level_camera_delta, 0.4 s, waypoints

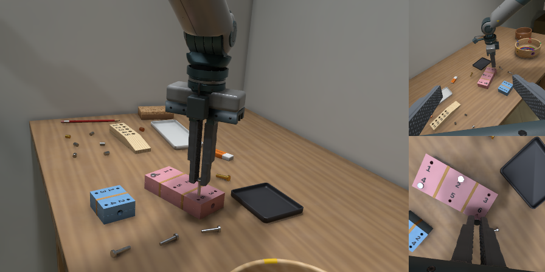R 14 311 638, 0 100 0, 93 0 -36, 11. L -415 -23 794, 87 47 -12, -18 7 -98, 128. Camera 392, 2 34 94, 100 -7 0

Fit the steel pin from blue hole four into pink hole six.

R500511499500500500489 L500500500500500500500
